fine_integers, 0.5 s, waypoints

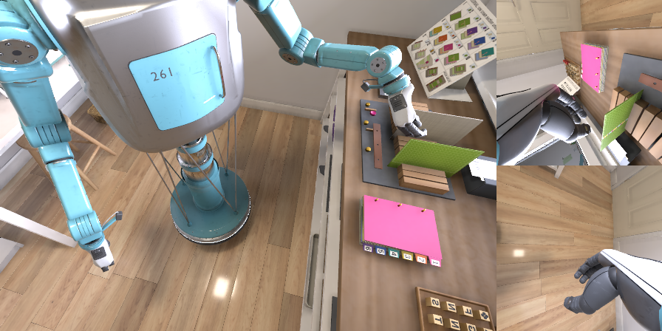R 144 -444 619, -51 -21 -84, 86 -24 -46, 40, tips 15 19 125, 21 74 125, 4 75 126. L 497 529 962, 55 63 -56, -67 73 16, 12, tips 15 -33 124, 21 -60 125, 4 -60 125. Base. Camera 588 -140 1464, -45 31 -84, 57 82 0
14445,-44375,61923,-21978,-18241,8095,4001,1492,1936,12460,2110,7418,12529,414,7455,12556,49669,52915,96212,-7163,21059,5973,1163,1525,-3336,12408,2143,-5995,12489,375,-6003,12512,0,0,0

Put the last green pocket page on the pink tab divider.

14428,-44396,61914,-21977,-18240,8095,4051,1493,1880,12492,2105,7390,12596,417,7474,12561,51237,54706,93168,-7716,20550,4075,1123,1523,-3317,12411,2141,-5990,12487,373,-6001,12512,-5,8,0
